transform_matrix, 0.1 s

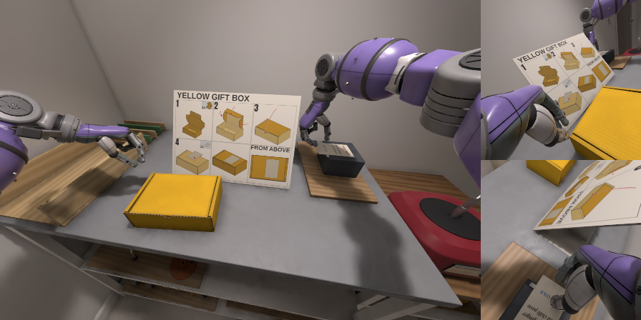R 570 -429 984, -26 -52 -82, 36 73 -58, 24, tips 15 27 124, 23 67 125, 6 66 125, -10 40 66. L 613 157 991, -13 -30 -95, -57 80 -17, 4, tips 15 -37 125, 24 -57 125, 6 -56 125, -10 -40 66. Base. Head -17 38. Camera 184 -24 1274, 76 -22 -62, -28 -96 0
right matrix: -0.897 0.357 -0.258 0.570 0.441 0.734 -0.516 -0.429 0.005 -0.577 -0.817 0.984; gripper: 0.024; thumb: 0.015 0.027 0.124; index: 0.023 0.067 0.125; middle: 0.006 0.066 0.125; ring: -0.010 0.040 0.066
left matrix: -0.811 -0.570 -0.133 0.613 -0.515 0.803 -0.299 0.157 0.277 -0.174 -0.945 0.991; gripper: 0.004; thumb: 0.015 -0.037 0.125; index: 0.024 -0.057 0.125; middle: 0.006 -0.056 0.125; ring: -0.010 -0.040 0.066
base: 0.000 0.000 0.000
head: -0.288 0.663

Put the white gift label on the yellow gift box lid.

right matrix: -0.898 0.359 -0.256 0.573 0.440 0.735 -0.516 -0.427 0.003 -0.576 -0.817 0.965; thumb: 0.015 0.028 0.124; index: 0.024 0.066 0.125; ring: -0.010 0.041 0.066
left matrix: -0.811 -0.569 -0.133 0.613 -0.515 0.803 -0.299 0.157 0.277 -0.174 -0.945 0.992; thumb: 0.015 -0.038 0.124; index: 0.024 -0.056 0.125; ring: -0.010 -0.040 0.065
head: -0.286 0.664
